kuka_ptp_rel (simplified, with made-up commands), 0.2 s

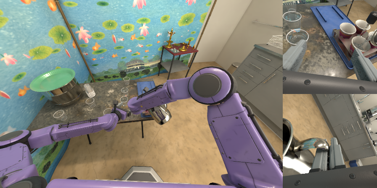R joints 122 -10 41 95 45 129 38, 504 -142 247, 39 -87 -31, -24 -42 88, 8. L joints 57 60 91 125 -20 52 68, 532 116 150, 83 -36 -43, -39 -92 0, 94. Torso joints 752. Base. Head 2 47. Camera 131 3 718, 68 2 -73, 3 -100 0

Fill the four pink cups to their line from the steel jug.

R: PTP_REL {A1 -0.43, A2 1.46, A3 0.63, A4 1.92, A5 -1.16, A6 -0.34, A7 3.63}
R: GRIP(0.0)
L: PTP_REL {A1 -0.03, A2 0.09, A3 0.02, A4 0.00, A5 -0.01, A6 -0.12, A7 0.09}
